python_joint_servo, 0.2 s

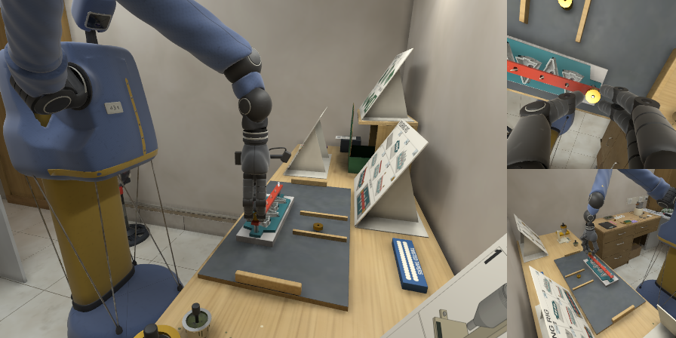R joints 129 29 -147 104 -49 25 -128, 779 -272 102, -1 0 -100, 26 -96 0, 26, tips 0 -25 176, 15 23 178, -15 23 178. Torso joints 599. Base. Camera 994 -902 428, -31 90 -31, 95 32 -2
arm.servo_j([2.253, 0.509, -2.558, 1.822, -0.854, 0.429, -2.237])
arm.gripper.move(0.026)
arm.move_thumb(0.000, -0.025, 0.176)
arm.move_index(0.015, 0.023, 0.178)
arm.move_middle(-0.015, 0.023, 0.178)
torso.move(0.599)
base.move(0.000, 0.000, 0.000)

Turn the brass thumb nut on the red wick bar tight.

arm.servo_j([2.249, 0.514, -2.553, 1.824, -0.857, 0.426, -2.624])
arm.move_thumb(0.000, -0.025, 0.177)
